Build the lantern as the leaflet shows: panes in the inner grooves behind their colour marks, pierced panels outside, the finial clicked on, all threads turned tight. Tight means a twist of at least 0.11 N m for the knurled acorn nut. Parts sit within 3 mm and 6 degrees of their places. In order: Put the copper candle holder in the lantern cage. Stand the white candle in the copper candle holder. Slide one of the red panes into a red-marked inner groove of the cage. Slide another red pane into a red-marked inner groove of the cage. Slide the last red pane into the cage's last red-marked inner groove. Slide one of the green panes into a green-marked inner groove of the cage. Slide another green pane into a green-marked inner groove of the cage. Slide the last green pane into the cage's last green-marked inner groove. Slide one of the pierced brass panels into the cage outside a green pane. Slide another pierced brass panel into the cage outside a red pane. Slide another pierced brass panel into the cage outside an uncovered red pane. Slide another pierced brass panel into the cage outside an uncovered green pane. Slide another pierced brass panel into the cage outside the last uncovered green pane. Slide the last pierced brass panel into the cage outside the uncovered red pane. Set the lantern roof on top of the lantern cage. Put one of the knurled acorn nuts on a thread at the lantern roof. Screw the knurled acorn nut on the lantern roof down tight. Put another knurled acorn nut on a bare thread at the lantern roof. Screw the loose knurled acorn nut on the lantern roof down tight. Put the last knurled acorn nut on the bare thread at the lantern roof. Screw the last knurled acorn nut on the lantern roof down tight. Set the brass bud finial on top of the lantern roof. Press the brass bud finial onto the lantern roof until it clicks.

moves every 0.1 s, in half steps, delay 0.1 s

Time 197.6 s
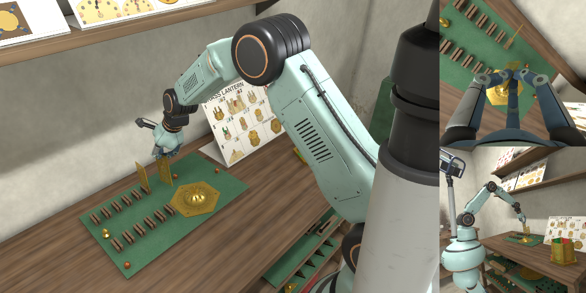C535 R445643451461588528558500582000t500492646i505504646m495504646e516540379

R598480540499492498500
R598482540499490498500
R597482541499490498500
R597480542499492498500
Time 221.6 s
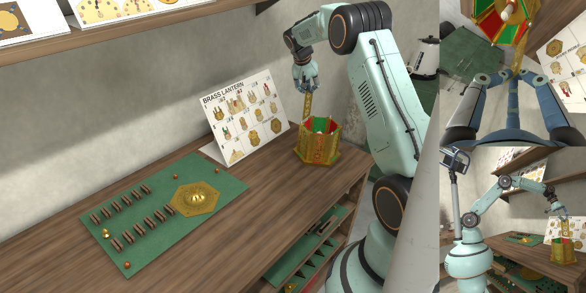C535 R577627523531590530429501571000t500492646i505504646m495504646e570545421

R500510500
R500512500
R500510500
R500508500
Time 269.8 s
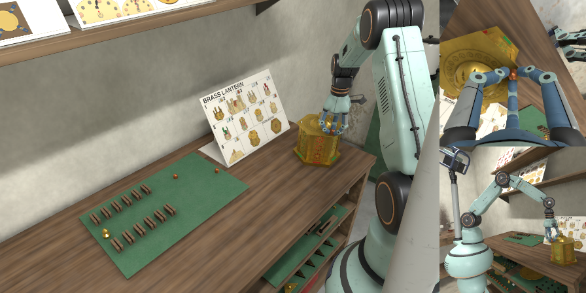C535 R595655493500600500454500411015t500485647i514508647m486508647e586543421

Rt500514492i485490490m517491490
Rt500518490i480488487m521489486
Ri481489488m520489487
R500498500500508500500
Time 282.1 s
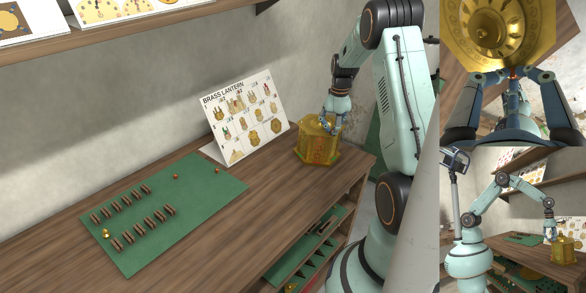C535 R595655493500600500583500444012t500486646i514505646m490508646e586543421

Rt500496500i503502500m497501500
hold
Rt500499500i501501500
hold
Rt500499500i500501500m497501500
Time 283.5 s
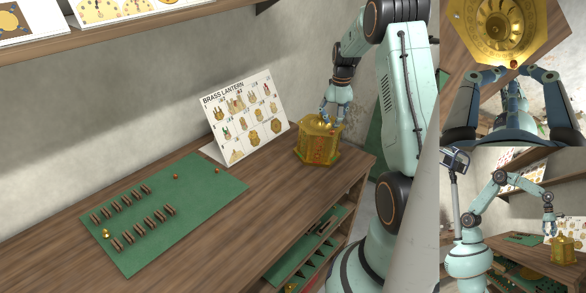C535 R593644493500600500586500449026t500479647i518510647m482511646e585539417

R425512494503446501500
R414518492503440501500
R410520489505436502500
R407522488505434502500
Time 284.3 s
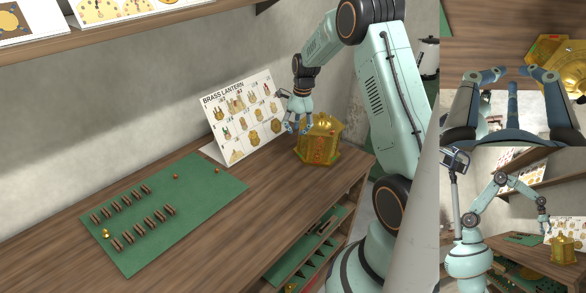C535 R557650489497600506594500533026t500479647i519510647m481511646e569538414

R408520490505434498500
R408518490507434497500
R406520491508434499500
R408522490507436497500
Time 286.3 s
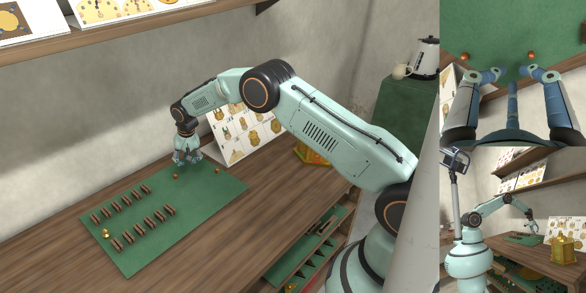C535 R453673478489597523404483523026t500479647i519510647m481511646e517577411

R457540497507470495500
R475540498504484498500
R491530500502494499500
R498516501
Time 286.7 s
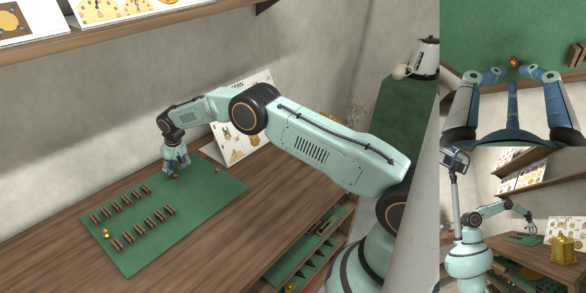C535 R445681477488596524401487504026t500479647i519510647m481511646e514586411

hold
hold
hold
R500502500
R500506500
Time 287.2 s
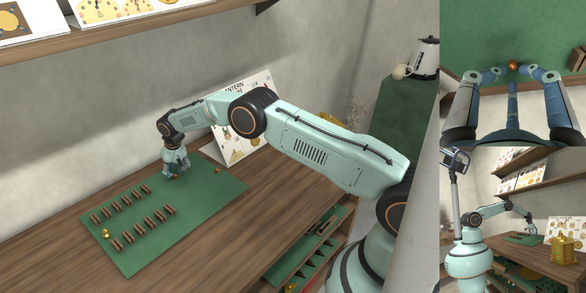C535 R444683477488596524401487503026t500479647i519510647m481511646e514588411

R501508502
R499508503
R498508501
R498508501
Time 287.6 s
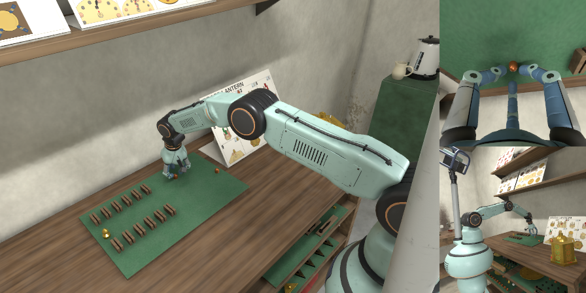C535 R444684477488596524401487503026t500479647i519510647m481511646e513589411

R500508500
R500510500
R500510500
R500510500
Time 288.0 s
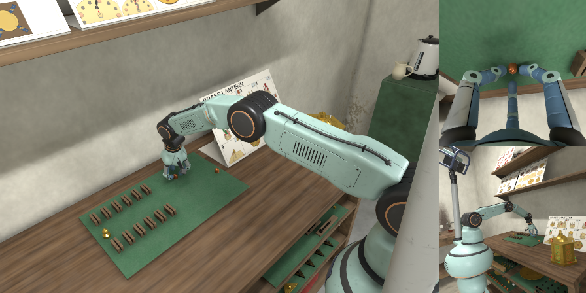C535 R444686478488596524401487503026t500479647i519510647m481511646e513591411

R500508500
R500508500
R500508500
R500506500
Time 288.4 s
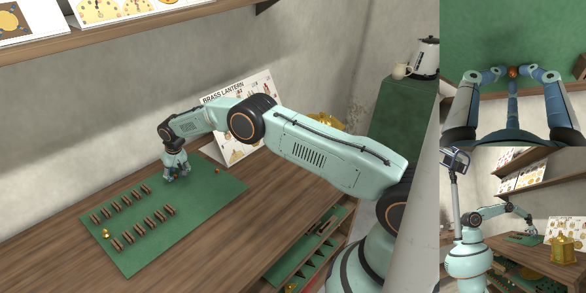C535 R444688477488596524401487503026t500479647i519510647m481511646e513592412

R500506500
hold
R500504500
R500500500
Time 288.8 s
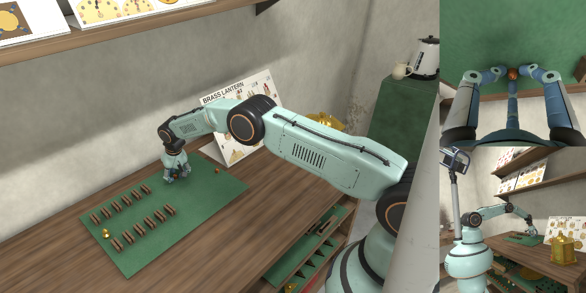C535 R444689477488596524401487503026t500479647i518510647m481511646e513593412

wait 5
R500502500
Rt500505500i496498500m504498500
hold
Rt500505500i496498500
Rt500505500i496497500m504498500
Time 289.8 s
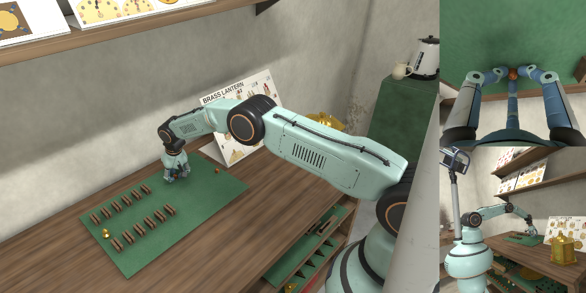C535 R444689477488596524401487503019t500483647i516509647m484509646e513593412

Rt500505500i496497500m504498500
Rt500505500i495497500m504498500
Rt500503498i496498498m503498498
Rt500508496i490495494m509495495
Rt500512493i485491490m514491491
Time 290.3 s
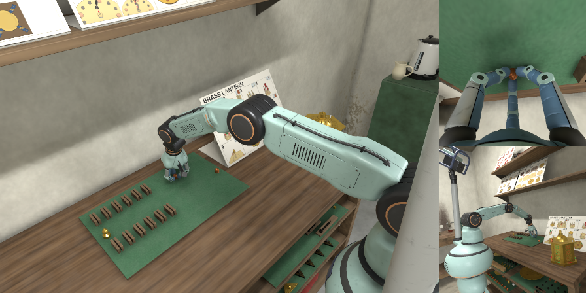C535 R444689477488596524401487503013t500486648i513507648m487508647e513593412

Rt500513493i484491490m516491491
R500498500
R500486500m515491491
R500474500
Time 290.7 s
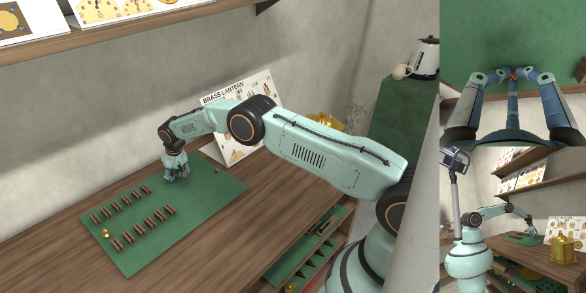C535 R444689477488596524401487503011t500487646i512507646m487508646e513593412

R500470500
R500472500
R500482500
hold
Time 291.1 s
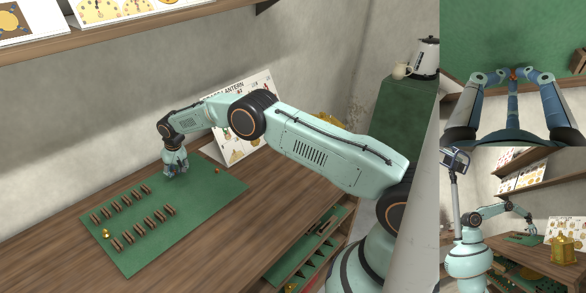C535 R444684477488596524401487503011t500487646i512507646m487507646e513589411

hold
hold
R512496503500498500500
R527492508500494500500
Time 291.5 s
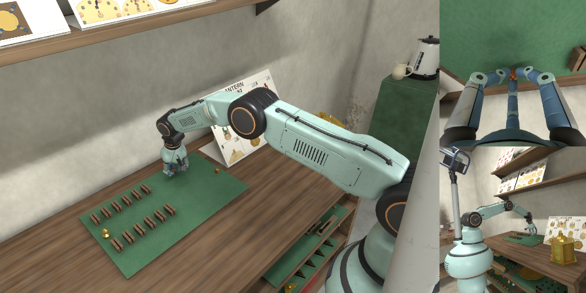C535 R444683477488596524401487503011t500487646i512507646m487507646e514588411

R551484517500490500500
R573478522497488499500
R590472526497486499500
R597470527499484498500
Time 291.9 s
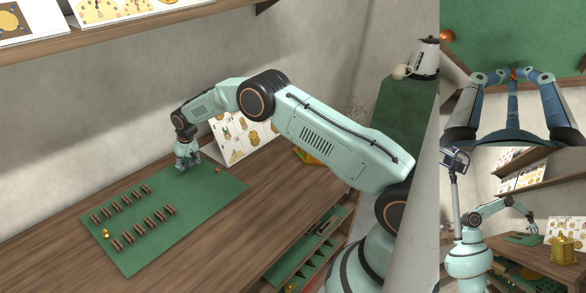C535 R460678482486596522401487493011t500487646i512507646m487507646e522574415

R600470528499482498500
R600470528497482499500
R598470529497482499500i485490491
R601468530499482498500
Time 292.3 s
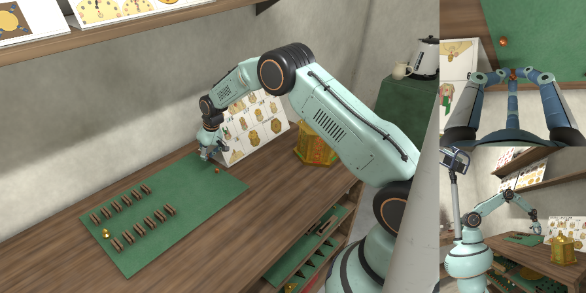C535 R479672488483597520403487482011t500487646i512507646m487507646e531564417

R601470530499484498500
R601470530499484498500
R599470531499482498500
R601470530499482498500
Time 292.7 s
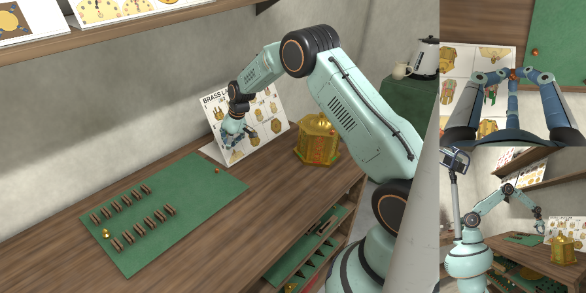C535 R501666494481597518406487469011t500487646i512507646m487507646e544555420

R600470528497482499500
R598470529498482501500
R599472531500482500500
R601470530500482500500
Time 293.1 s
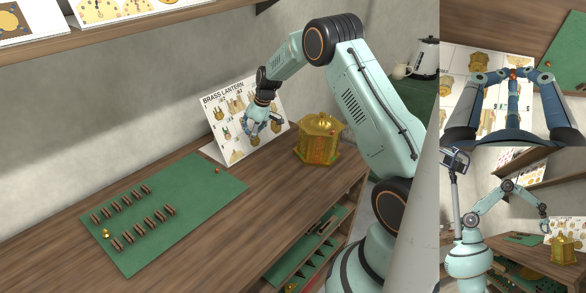C535 R523659501478597514411487456011t500487646i512507646m487507646e556551422

R599470531500484500500
R599470531500484500500
R598472529500482500500
R601470530500482500500
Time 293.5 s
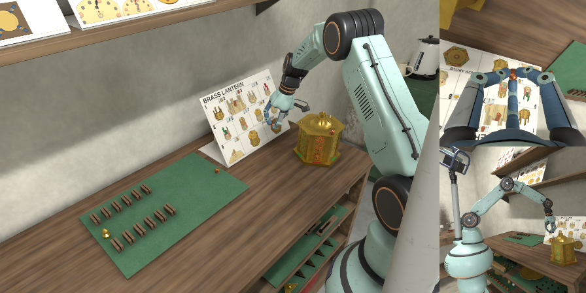C535 R547651509476596511419486443011t500487646i512507646m487507646e571549425

R598472529500484500500
R594472529500484500500
R577480525502486499500
R558492518502490499500
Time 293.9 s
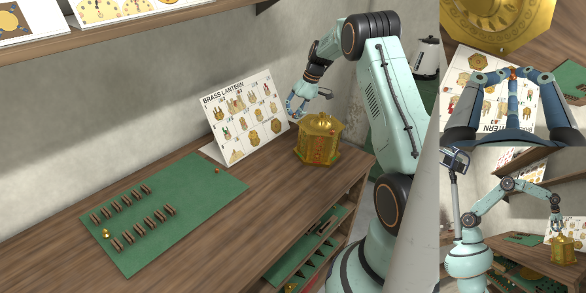C535 R565646514474596509426486435011t500487646i512507646m487507646e579551428

R533506510500494500500
R515516504
R505512502
hold
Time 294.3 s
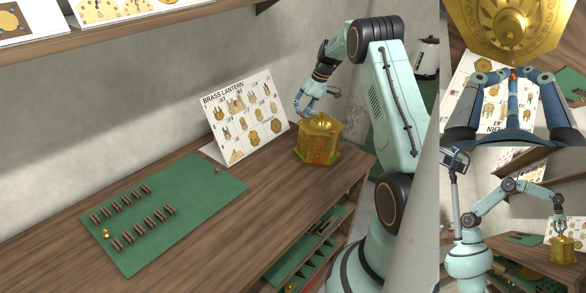C535 R572648516474596508428486432011t500487646i512507646m487507646e584554430

R500500500
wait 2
R498504501
R497508499
R497512499
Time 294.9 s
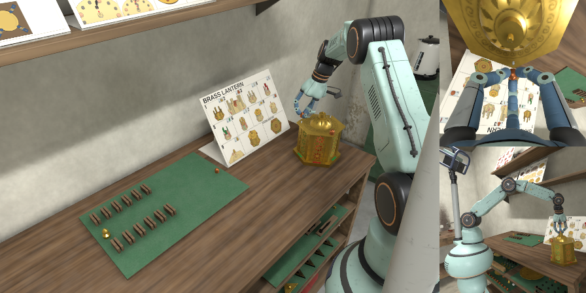C535 R572648516474596508428486432011t500487646i512507646m487507646e584555430

R500512500
R500510500
R500510500
R500510500
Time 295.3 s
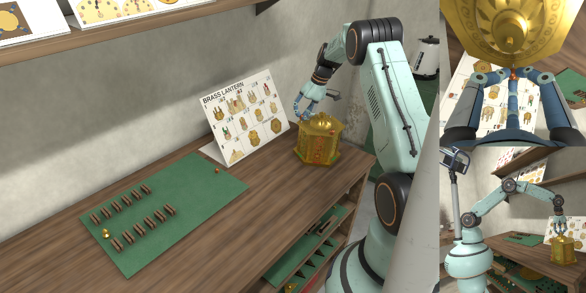C535 R572651516474596508428487432011t500487646i512507646m487507646e584556431

R500510500
R500508500
R500508500
R500506500
